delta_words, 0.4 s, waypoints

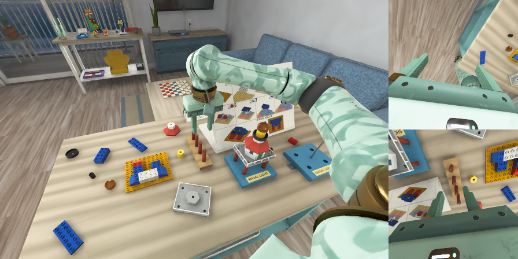R 26 349 396, 0 100 1, -95 0 -33, 44. L -553 217 56, 0 100 0, 83 0 56, 110. Base. Camera 1280, 0 67 74, 100 0 0

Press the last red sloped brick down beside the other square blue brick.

R right 0 L right 0 tipaway 0 B486456500
